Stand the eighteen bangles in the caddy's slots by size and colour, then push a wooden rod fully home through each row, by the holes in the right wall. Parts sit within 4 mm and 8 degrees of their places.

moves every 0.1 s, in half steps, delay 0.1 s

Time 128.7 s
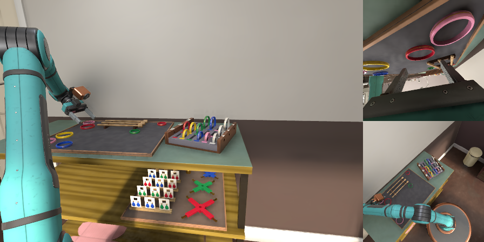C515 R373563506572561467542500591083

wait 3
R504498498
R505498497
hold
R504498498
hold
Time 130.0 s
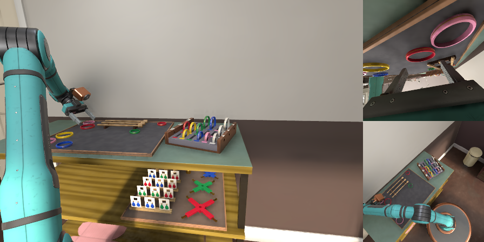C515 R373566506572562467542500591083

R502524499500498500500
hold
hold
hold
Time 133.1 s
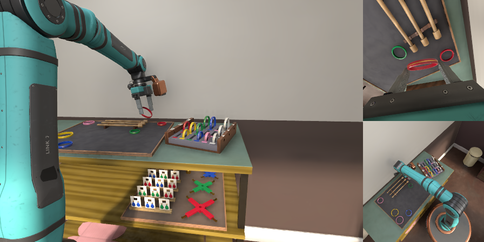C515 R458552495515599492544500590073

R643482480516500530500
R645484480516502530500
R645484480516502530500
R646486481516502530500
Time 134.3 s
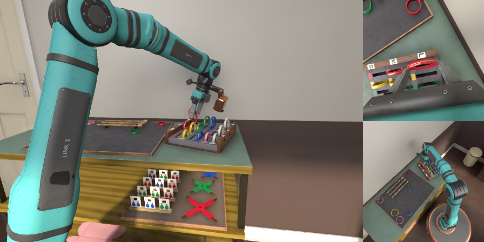C515 R515557488471595514546500589073

hold
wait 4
R497498497
R495496498
hold
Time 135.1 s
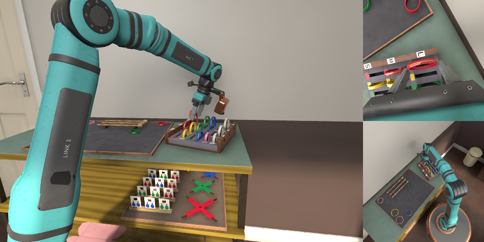C515 R515559488471595514546500589073

hold
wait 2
R497498499
R494502501
R492504502
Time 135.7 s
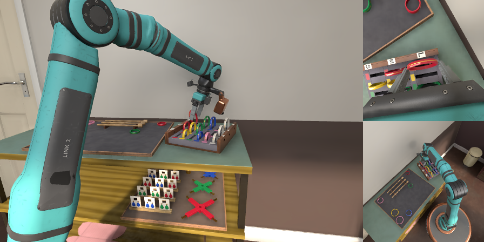C515 R515559488471595514546500589073

R490506502
R490504502
R490504502
R492504502
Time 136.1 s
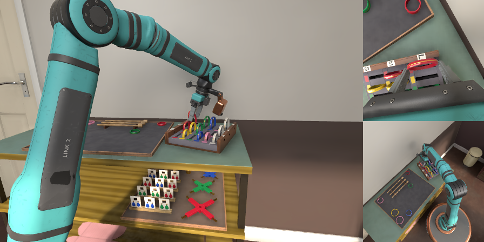C515 R513560488471595514546500589073

R496504500
R503504497500500496500
R507502492496500491500
R513500490492500484500
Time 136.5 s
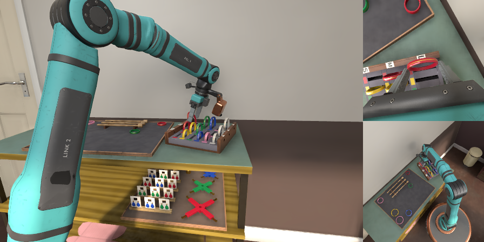C515 R513561489472595514546500589073

R515498489489500476500
R516500491487500471500
R512502492487500471500
R506508495487500473500
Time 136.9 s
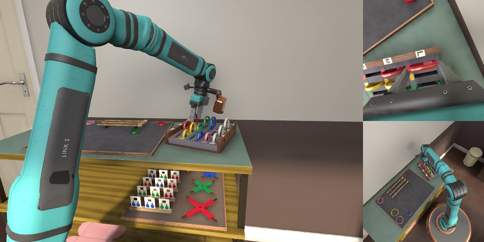C515 R515561487483598509546500589073

R503510497489500476500
R499512498490500478500
R499510498492500482500
R499506498494500487500
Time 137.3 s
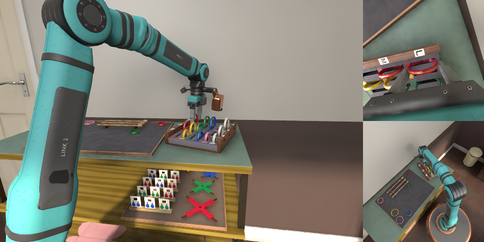C515 R516563487496600502546500589073

hold
hold
hold
R499498498500500500507
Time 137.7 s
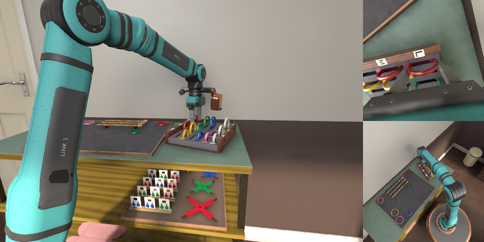C515 R516564487500600500546500589073

hold
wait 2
R499494498
R497482497
R494462496498498496500
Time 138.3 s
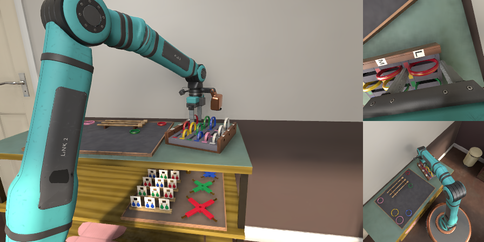C515 R516564487500600500546500589080

R484434494497496493500
R470412492495492489503
R441406486493490485500
R410412477492488482500
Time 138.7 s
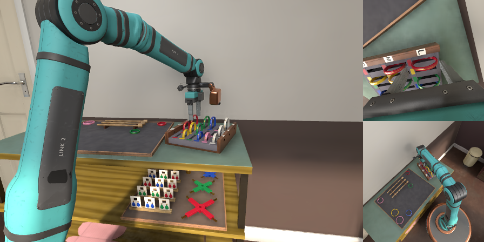C515 R515557487503600498544500590083

R381436471491486480500
R366460467493486479500
R357486467493486479500
R355502468493486481500
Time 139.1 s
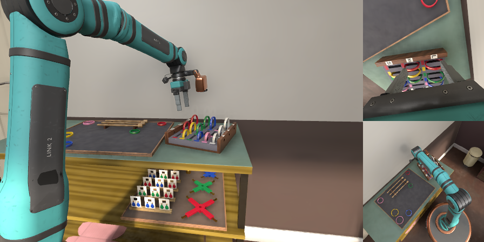C515 R499545483514599495538500593083

R355512468493486481500
R354514466493486481500
R354514466493486479500
R354514466494486478500
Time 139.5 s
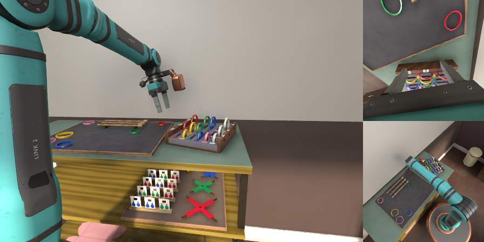C515 R476547479525596492531500595083

R354516466495486480500
R354516466495486480500
R354516466495486480500
R355516468495486480500
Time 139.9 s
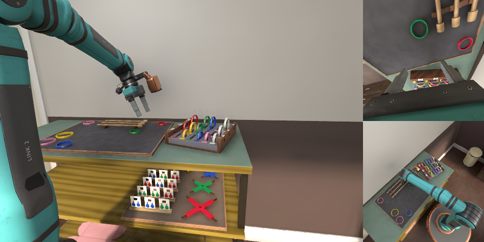C515 R453549474537592492523500597083

R355516468495486480500
R355516468496486482500
R356516465497486479500
R354514466498488481500
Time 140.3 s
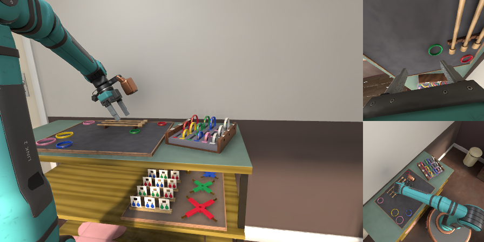C515 R430552469549587493515500599083

R356516465497488479500
R355516468498488481500
R355516468498486481500
R355516468498486481500
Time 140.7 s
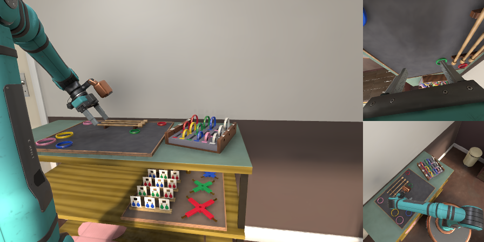C515 R407555464559581495508500600083

R354518466499486478500
R355518468499486478500
R355518468499488478500
R357518467500488480500
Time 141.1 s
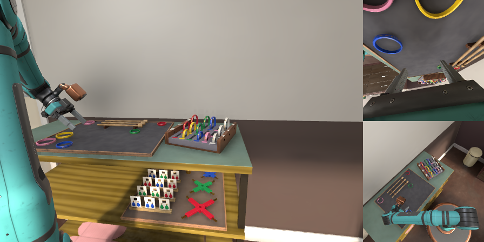C515 R384558459568573500500499600083

R367518469501488482500
R379520472501488484500
R404520478500492487500
R429520484498494492500
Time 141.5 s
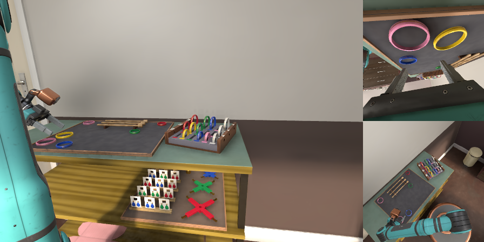C515 R362560455576565506493499600083

R458514491497498495500
R480506494
R494502496500500500500
R499498498
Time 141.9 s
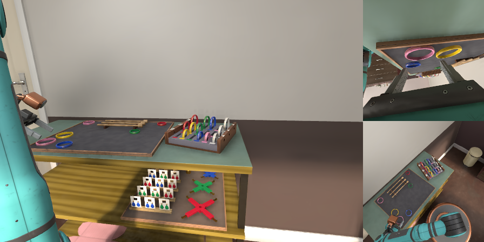C515 R353563453579561507490500600083

hold
hold
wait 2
R504498500
hold
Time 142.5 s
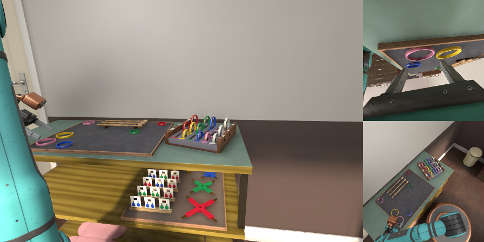C515 R353563453578562508490500600083

R506498499
R504498498
hold
hold
R501516497
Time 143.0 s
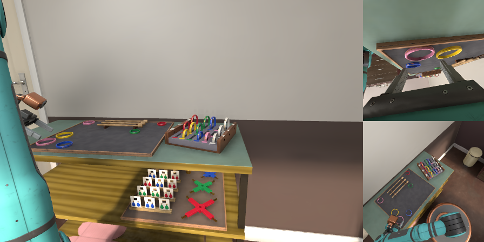C515 R353564453578562508490500600083

R501532497
R501542497
R501536497
R501524497
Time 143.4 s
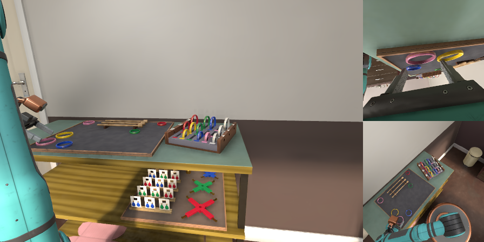C515 R353567453578562508490500600083

R503512497
R502504499
hold
R502498499
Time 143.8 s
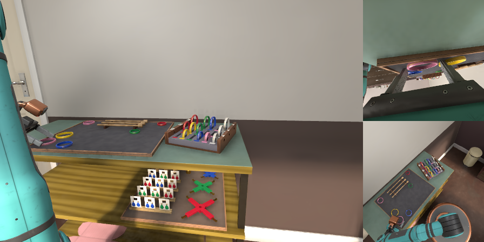C515 R353571453578562508490500600083

R502498499500500500488
hold
hold
hold
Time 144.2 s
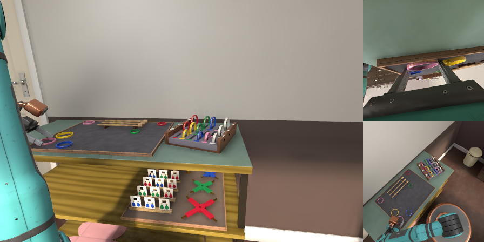C515 R353571453579561508490500600073

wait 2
R511482499501500502500
R522468501500502504500
R550454503500504509500
R576450507498506514500
R605454509498508519500
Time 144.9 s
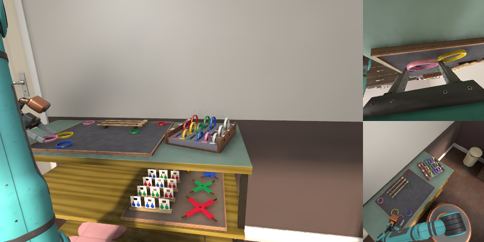C515 R357567453577564507491500600073

R625460513499510522500
R636468514500512524500
R639474515500512524500
R641476514500512524500
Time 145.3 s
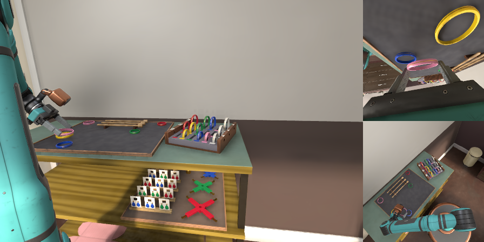C515 R376561455569573502497500600073

R641478514500512524500
R643478514500512524500
R643480514502510523500
R643480514502510523500
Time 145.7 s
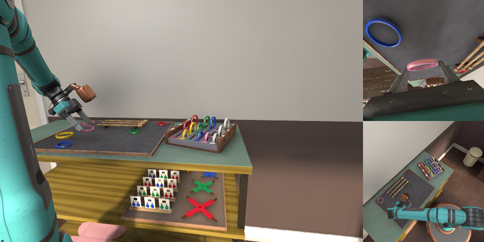C515 R398558458558581497504501600073

R643480514503510525500
R641478514503512525500
R642478516505512524500
R642480516504512522500
